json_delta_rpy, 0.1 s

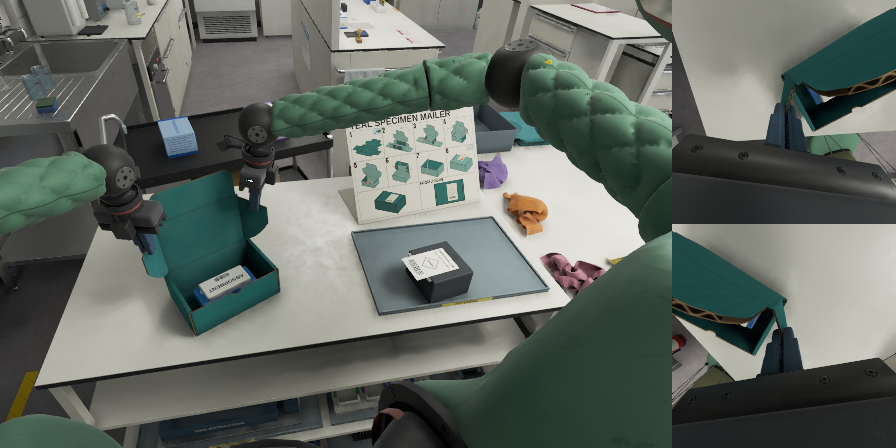R 849 91 193, 9 13 -99, 86 -51 1, 2. L 782 333 193, 15 -7 -99, -48 -88 0, 2. Base. Camera 43 235 774, 72 -31 -62, -39 -92 2

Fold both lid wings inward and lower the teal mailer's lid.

{"right": {"position": {"x": -2.9, "y": 3.2, "z": 0.1}, "rotation": {"roll": -0.1, "pitch": 0.1, "yaw": -6.8}, "grip": 0.03}, "left": {"position": {"x": -1.9, "y": -4.0, "z": 0.6}, "rotation": {"roll": 0.0, "pitch": 0.1, "yaw": 6.2}, "grip": 0.03}}
